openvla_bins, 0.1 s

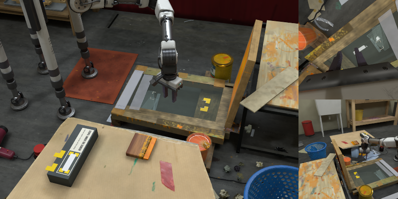R 94 -11 1676, 6 73 68, -75 -42 51, 39. Base. Camera 1359, -5 -73 -68

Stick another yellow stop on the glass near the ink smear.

112 129 118 128 135 134 90 128 128 128
